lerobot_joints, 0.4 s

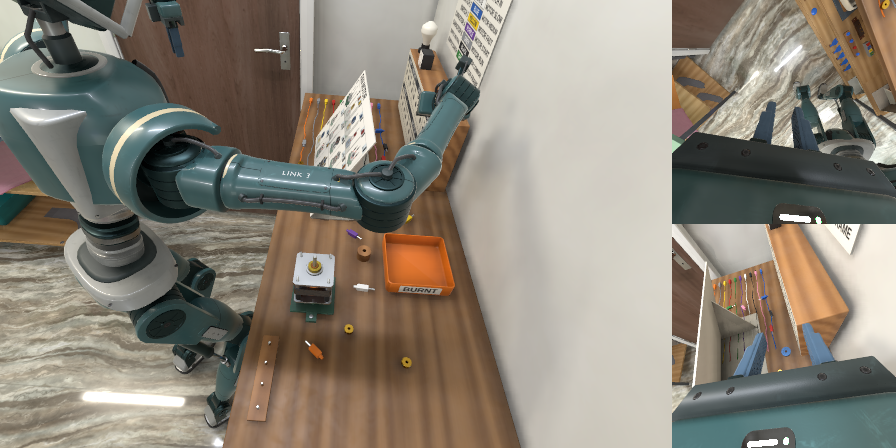R joints 93 62 -83 73 -67 49 -30, 652 -361 293, 68 45 -57, 55 -83 1, 51. L joints 123 68 -93 115 -67 108 35, 361 300 323, 1 -1 -100, -27 -96 1, 23. Torso joints 432. Base. Camera -121 -661 687, 56 41 -72, 65 -76 7
{"right_j1.pos": 92.6, "right_j2.pos": 61.9, "right_j3.pos": -83.5, "right_j4.pos": 73.0, "right_j5.pos": -67.2, "right_j6.pos": 48.5, "right_j7.pos": -30.3, "right_grip.pos": 46, "left_j1.pos": 122.5, "left_j2.pos": 67.7, "left_j3.pos": -93.4, "left_j4.pos": 115.1, "left_j5.pos": -66.9, "left_j6.pos": 107.8, "left_j7.pos": 35.1, "left_grip.pos": 21, "t1.pos": 432.4, "forward.pos": 0.0, "left.pos": 0.0, "turn_left.pos": 0.0}

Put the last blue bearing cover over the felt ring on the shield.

{"right_j1.pos": 92.6, "right_j2.pos": 62.2, "right_j3.pos": -83.4, "right_j4.pos": 73.2, "right_j5.pos": -67.0, "right_j6.pos": 48.4, "right_j7.pos": -30.4, "right_grip.pos": 46, "left_j1.pos": 122.6, "left_j2.pos": 67.6, "left_j3.pos": -93.4, "left_j4.pos": 115.3, "left_j5.pos": -66.8, "left_j6.pos": 107.9, "left_j7.pos": 35.5, "left_grip.pos": 21, "t1.pos": 432.4, "forward.pos": 14.7, "left.pos": 19.1, "turn_left.pos": 5.6}
